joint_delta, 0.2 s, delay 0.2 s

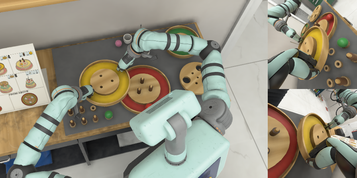R joints 75 65 -42 108 118 -86 -15, 541 -153 117, 26 -11 -96, -2 99 -12, 0, tips 13 33 104, 17 44 105, 5 43 106. L joints 86 59 -57 110 108 -69 -4, 533 59 116, 25 1 -97, -6 100 -1, 0, tips 14 -33 104, 23 -44 105, 7 -44 105. Torso joints 136. Base. Camera 41 274 1226, 32 -32 -89, -64 -77 5

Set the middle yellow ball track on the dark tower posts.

R453582525635498539561500t503523489i500486493m499488494 L500523493611464505586500t502475488i494511495m497513493 B500500500
